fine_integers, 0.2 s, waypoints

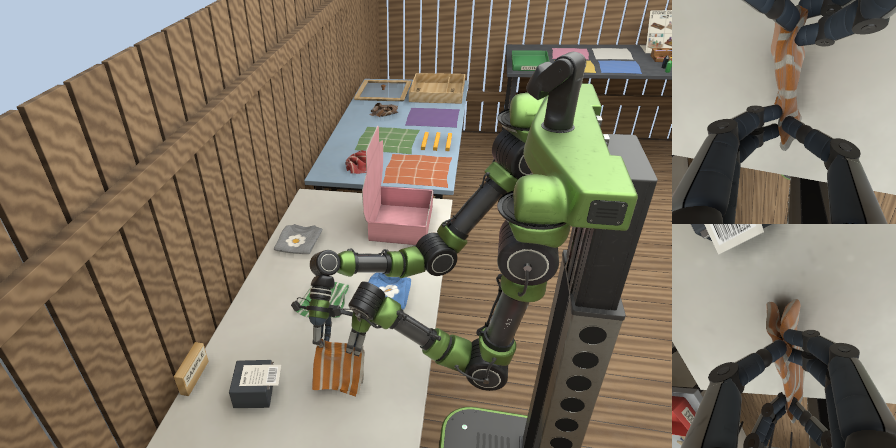R 588 166 165, 0 14 -99, 0 -99 -14, 0, tips 0 -6 141, 12 8 144, -12 7 144. L 490 167 165, 23 14 -96, 1 -99 -14, 0, tips 0 6 141, 12 -10 145, -12 -10 144. Base. Camera 214 1161 1299, 24 -79 -56, -97 -24 -7
58841,16583,16508,-29980,-29,-22,0,0,-570,14136,1152,816,14410,-1151,749,14443,49038,16663,16523,-29839,32,-3470,0,0,606,14105,1152,-1038,14532,-1151,-976,14401,0,0,0

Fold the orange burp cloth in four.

58787,14169,16016,-29559,-27,-79,0,0,911,13357,1152,-477,13813,-1151,-606,13847,48936,14321,16055,-29410,122,-3174,23,0,-882,13309,1152,501,13806,-1151,253,13870,-5,3,0
